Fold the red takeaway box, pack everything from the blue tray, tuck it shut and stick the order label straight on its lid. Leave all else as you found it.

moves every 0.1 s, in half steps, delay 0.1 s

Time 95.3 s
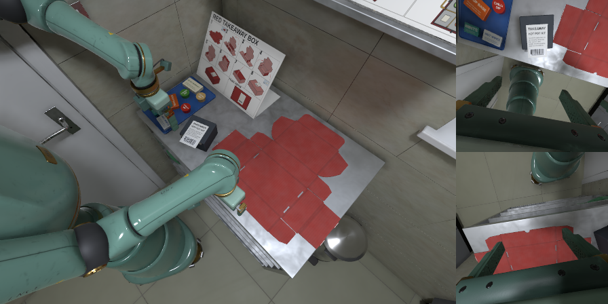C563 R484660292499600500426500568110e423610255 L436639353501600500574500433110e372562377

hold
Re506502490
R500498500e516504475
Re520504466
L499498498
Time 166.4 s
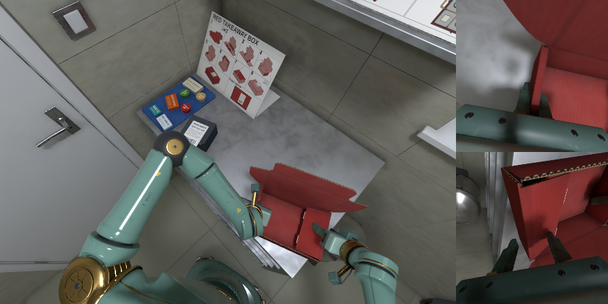C563 R563693275489583555408471526056e580683183 L512703300521586547591500459009e454618312

R508544489483534445500e471522539
R515536485480532452500e471520543
R514520488485520469500
R507508496492508486500
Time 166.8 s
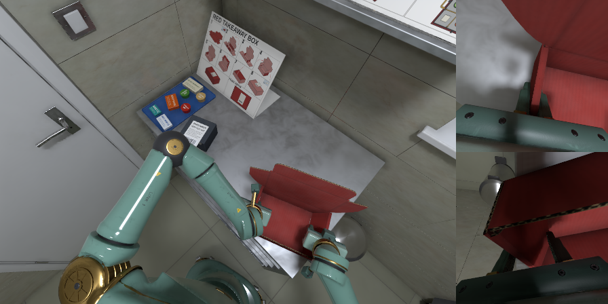C563 R564701273530585544412507547055e575687189 L512703300521586547591500459009e454618312

R504502498498502496500
hold
hold
R512504505499496498460 L501498502506498499521
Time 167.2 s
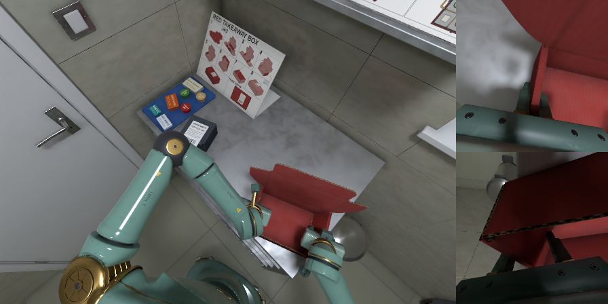C563 R565701272533584542413510548055e574688191 L513703300521586547591500459009e454618312

R519506510498492496460 L501494502
R519504505498494496462
R510508501496498497500 L501500502502500499500
R502506499499494503500
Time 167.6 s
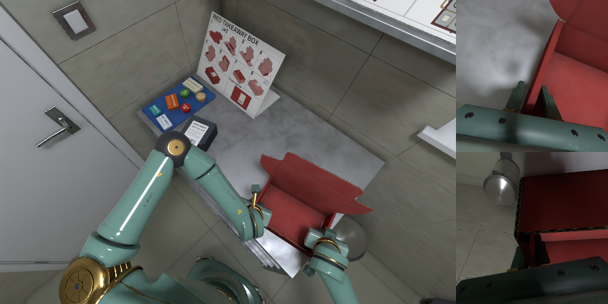C563 R567701274531584545411509545012e576687190 L513703300521585549592501460030e455617312

R498504501501490511500
R496504500503486514500
R493502499504484516500
R493502499503486514500 L498500501
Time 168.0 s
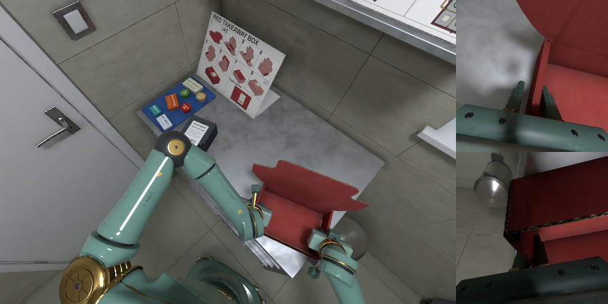C563 R567701274521585549408500539009e578685186 L513703300521585549592500460030e455617312

R492502502503488514500
R494502501500496504500
R496502500495504496500
R496502500496504497500
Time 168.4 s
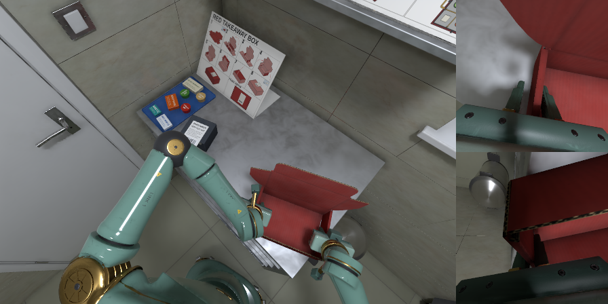C563 R567701274518585550407498537009e579685184 L513702300521585548592500460030e455617312

R497502499497502499500
hold
hold
R499506498497500499507
R499510498
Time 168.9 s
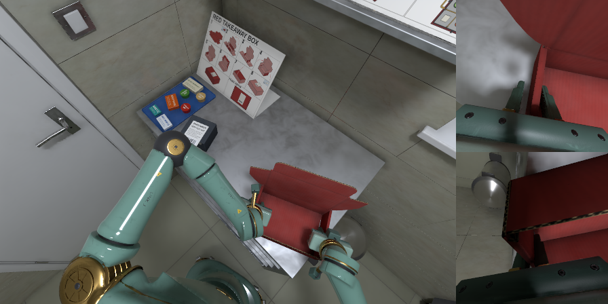C563 R566701274520585549408500538009e578685186 L513703300521585548592500460030e455617312

R499516498
R500522500
R500522500500500500500
R500520500
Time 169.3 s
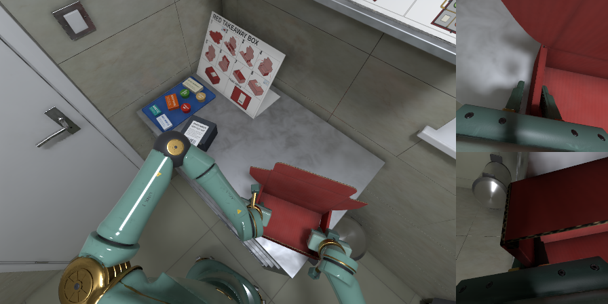C563 R566703274520585549408500538010e578685185 L513703300521585549592500460030e455617312

R502520499500500500507
R502520499
R500522500
R501522502
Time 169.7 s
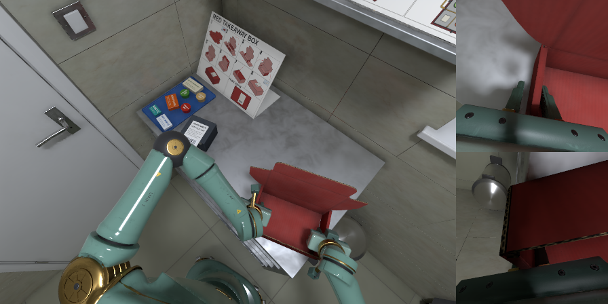C563 R566704274519586548408499538010e578685185 L512703300521585549592500460030e455617312

R501524502
hold
R501524502
hold
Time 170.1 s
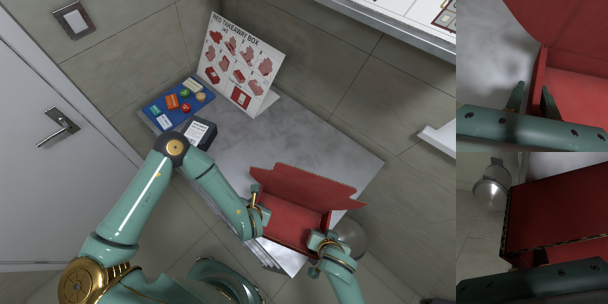C563 R566704274519586547408500538010e578685185 L512703300521585549592500460030e455617312

hold
hold
R502512504505500497490 L497468490496500502515
R501502502 L493436479491498505500
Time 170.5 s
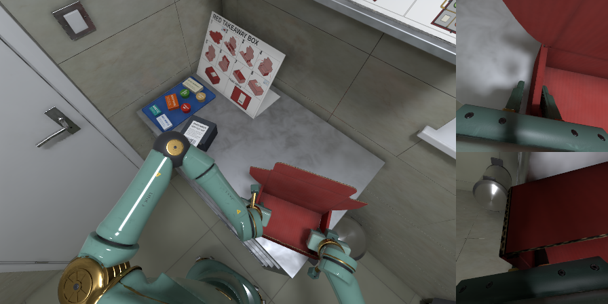C563 R566705274519586547408500538010e578685185 L512702300521585548592500460035e455617312

L490418474489496504500
R500500504 L485420476487496505500
R489502513504502498500 L460428497484500509500
R475502525504504498500 L433436519481504511500
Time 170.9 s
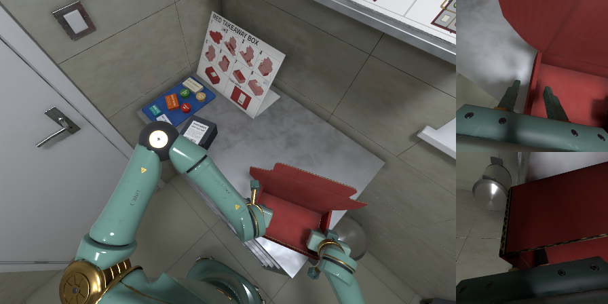C563 R566704274519586548408500538009e578686185 L509686295518589541592500461045e451605311

R460502536504508498500 L402450543476506511500
R453502542504510498500 L389462559475508512500
R447502545504512498500 L407480567482508508500
R447502545504512498500 L437492567491510505500
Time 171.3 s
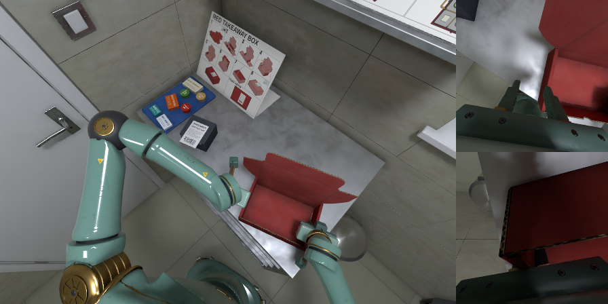C563 R558704281522586546410500543009e572689194 L490676304513596526590500457045e424601316

R449502544504510498500 L454500566499510503500
R450502541504510498500 L460500563501508502500
R454502537505508497500 L465500556500506500500
R465502531505508497500 L471500543500506500500
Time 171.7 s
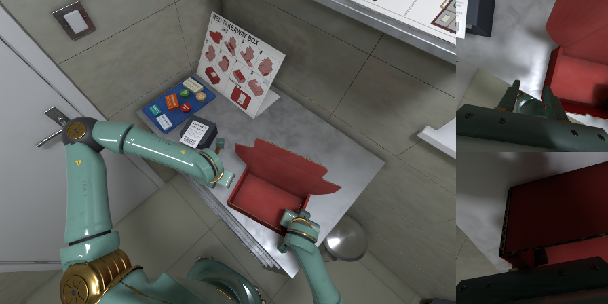C563 R548704289525586544413500549009e562692206 L480676317514596524587500451045e405606316

R480502518 L484500525
hold
hold
L500500500
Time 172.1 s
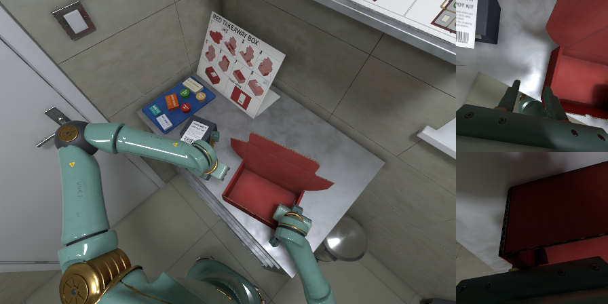C563 R544704292526586544414500551009e557693211 L477676322514596523586500449045e399609315

hold
B502506496
B506516490
B511528483
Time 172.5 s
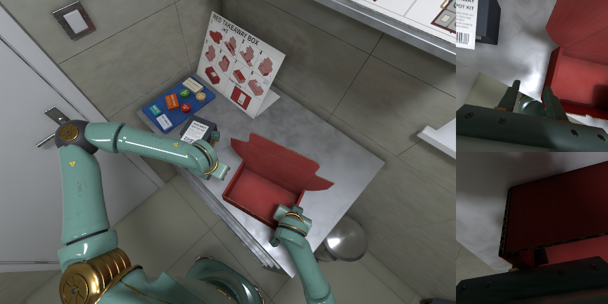C563 R544704292526586544414500552009e556693211 L477676323514596524586500448045e399609316

R497504506 B516539477
B520548471
B523555466
B524560463
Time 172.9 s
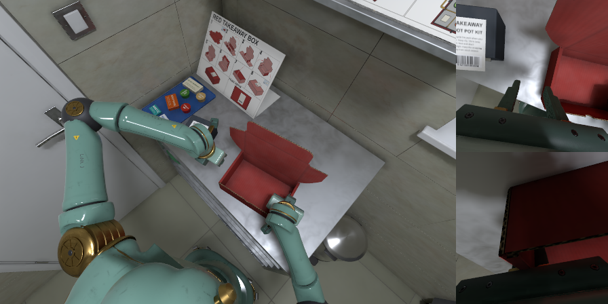C563 R539704301529586542418500558009e547693218 L475676336516596523582500442045e397609333

B525562462
B525561463
B524558465
B522553468
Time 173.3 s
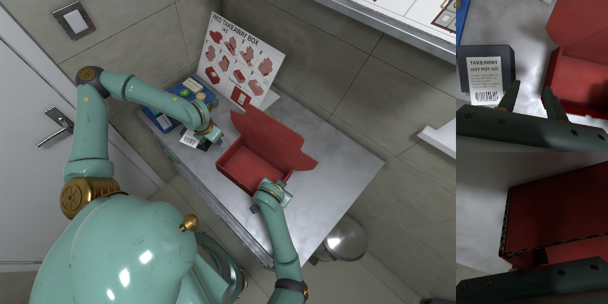C563 R534704315534586539425500566009e533693231 L474676357518596521575500434045e396609361

B518545473
B514535479
B509524486
B505512493
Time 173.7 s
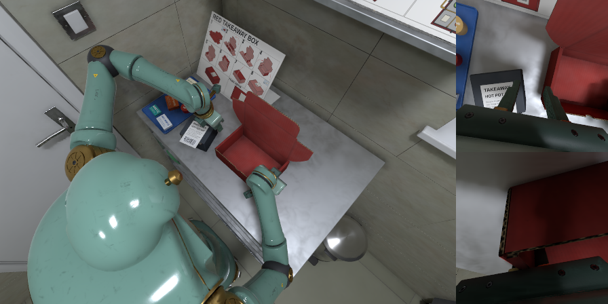C563 R531704325536586536430500571009e524693242 L475676371520596519570500429045e398609382

R502502499
hold
hold
hold
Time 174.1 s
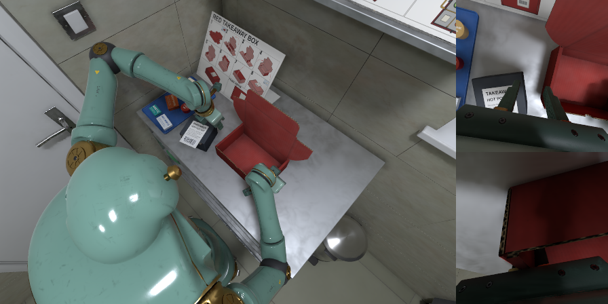C563 R531704325537586536431500572009e522693244 L475676372520596519569500428045e398609386

hold
hold
R500500500500500500500
hold
hold
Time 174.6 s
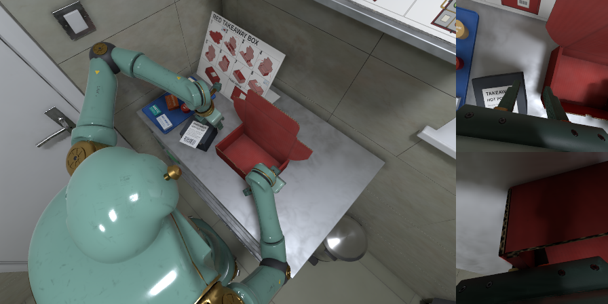C563 R531704325536586535431500572009e522693244 L475676372520596519569500428045e398609386

hold
R500498500501500497536 L472504541500500500515
L444510584
R497502499500500500500 L427514607
R497498499 L430514605498500501500
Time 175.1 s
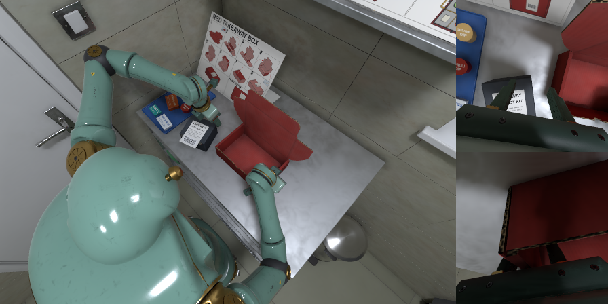C563 R532704325537586535431500572045e522693244 L470677380520596519569500428060e390612386

R495474491499498503500 L432514604
R492446486501494506500e487500521 L432514604
R489432483500494509500e499490528 L429514603
R490428482500496512500e536470524 L430512605
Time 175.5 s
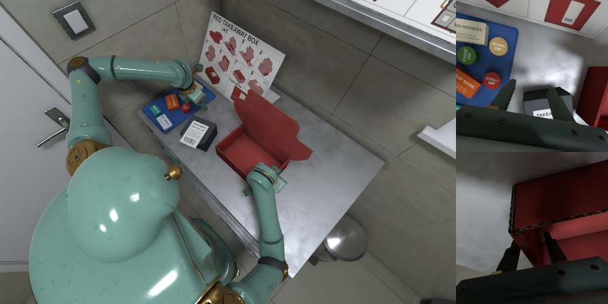C563 R531699324534587536430498571045e520693246 L455680402519596518569499428060e373619383

R500430479504502523500e583440502 L432512604
R511436474508508539500e609424474 L433512606
R519454469510518551500e593434453 L432512604501500502500
R523468471511524558500e566454441 L437510597
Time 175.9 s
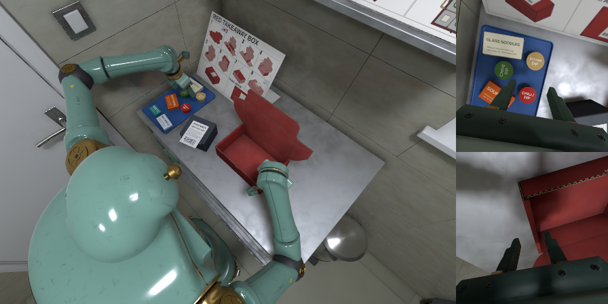C563 R530685320519590538432485571045e534683246 L440683424519596518569499428060e366623380

R527476474512526559500e546468434 L458506564
R529478475514526558500e524486436
R532480475514526558500e507502446
R530482476511526558500e499508457
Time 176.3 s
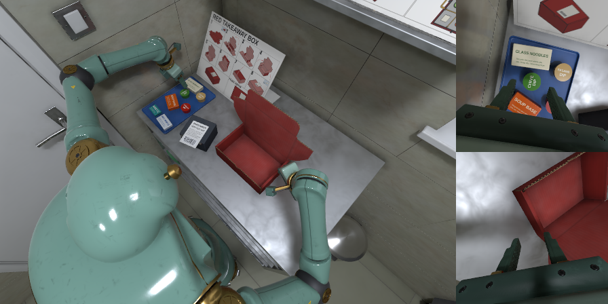C563 R535680315493590543454459579045e544676234 L430685437519597518569500428060e366624380

R530486479507526558500e498506463 L500500500
R526488481503526560500e499504469
R526492481499524560500e501500472
R525494484496524559500e501498477
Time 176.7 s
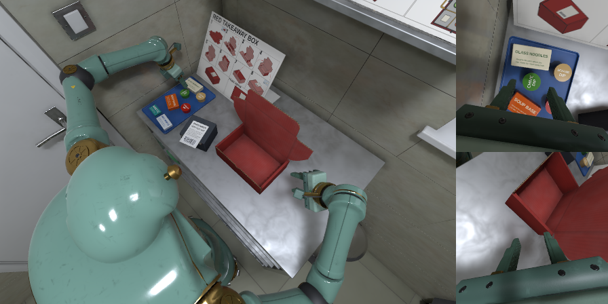C563 R542677310463576553496441581045e544678226 L431685437519597518569500428060e366624380

R526496485493522558500e502498478
R524498485492522559500e501498481
R524500485491520558500e501498481
R525498486491520558500e500498484
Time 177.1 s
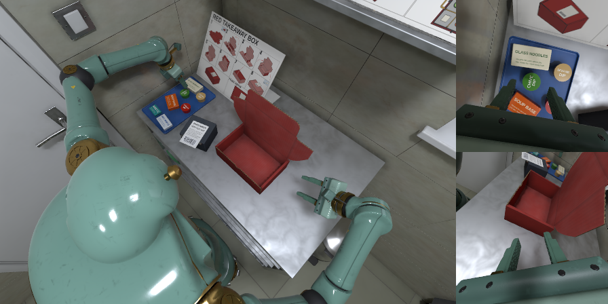C563 R547676307443559558533452581045e545677221 L431685437518597518569500428060e366624380

R525498488490520560500e499500487
R525498488490522560500e496504489
R527498487489522559500e491510491
R525498488492518555500e492510493
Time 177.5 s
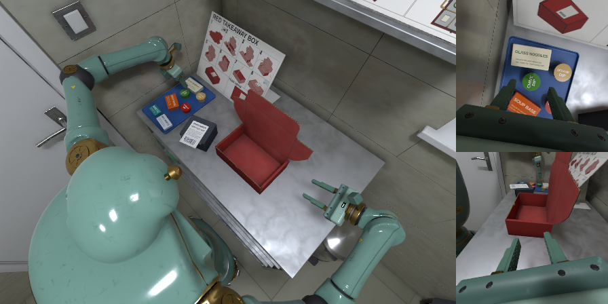C563 R553676304432536564560479577045e545677218 L431685437518597518569500428060e366624380

R517498493494512535500e495506496
hold
hold
hold
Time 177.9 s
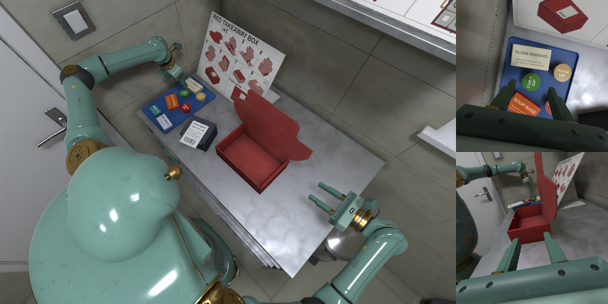C563 R557675303430521569570500571045e543678217 L431685437518597518569500428060e366624380

hold
hold
R497498499
R496498500
hold
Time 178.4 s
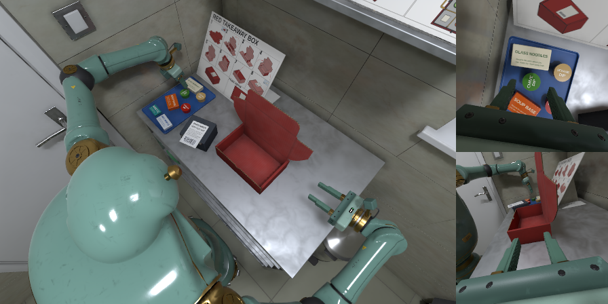C563 R557675303430521569570500571045e543678217 L431685437518597518569500428060e366624380

hold
hold
L503522501500500500508
L506546503
L505554504
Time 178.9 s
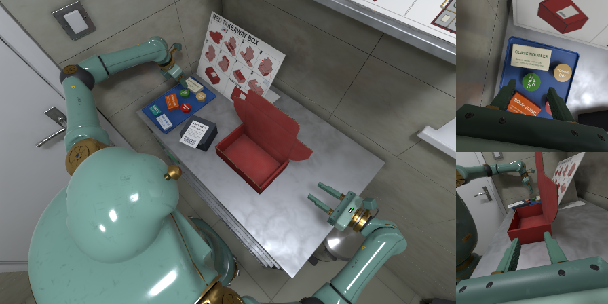C563 R556675303430521569570500571045e543679217 L431687437519597518569500428062e367624381

L504546503
L503540501
L500536500
L499532498
